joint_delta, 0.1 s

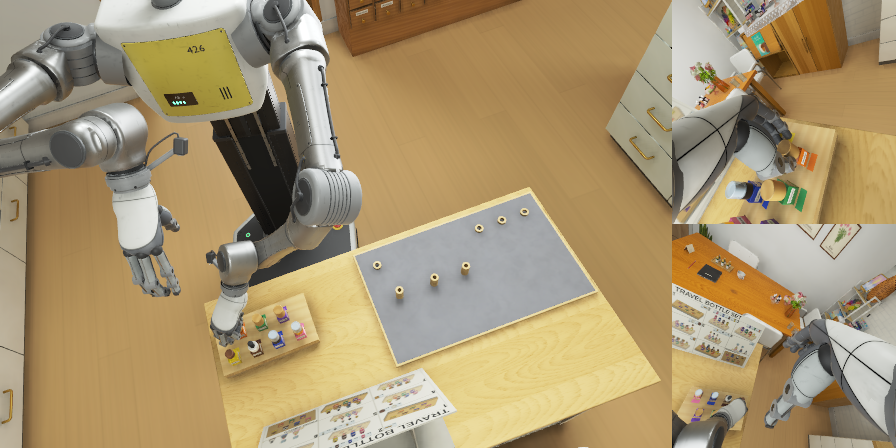R joints 99 42 -65 104 -109 94 -98, 562 10 548, 0 0 -100, 100 0 0, 104, tips 9 -10 133, 25 112 135, 7 113 135, -11 113 131. L joints 78 24 -128 100 7 -47 124, 538 -29 95, -1 -1 -100, -89 45 0, 28, tips 15 -29 134, 26 -73 135, 7 -72 135, -11 -45 67. Torso joints 878. Base. Camera 951 365 1253, -51 -9 -86, 5 99 -13

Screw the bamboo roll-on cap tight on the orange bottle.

L473446561515676269618499t500500500i500501500m500500500r500501503 B500500500
